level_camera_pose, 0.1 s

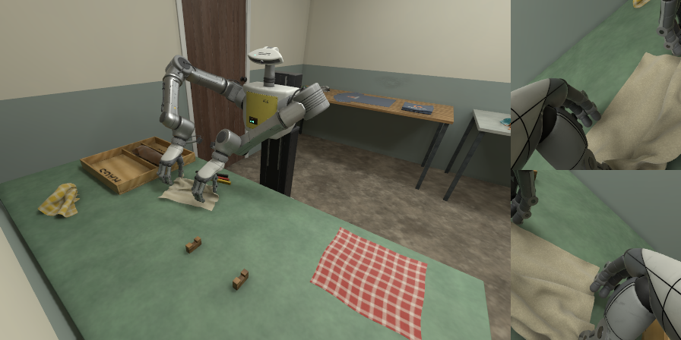R -343 550 870, -1 100 -1, -44 -2 -90, 55, tips 13 15 134, 25 86 135, 6 86 135, -12 86 132. L -183 551 764, -2 100 -1, 64 2 76, 61, tips 12 -11 134, 25 -89 135, 6 -89 135, -11 -89 132. Base. Camera 1410, 1 50 87, 100 -3 0
R414637467499600499456498410055t500500500i500500500m500500500r500500500 L454638441498600499564502576061t500500500i500500500m500500500r500500500 B500500500

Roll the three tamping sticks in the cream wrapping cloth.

R413638460499600499464498407053t500502500i500499500m500498500r500499500 L456638439499600499555501583051t501490500i500506500m500502500r500506500
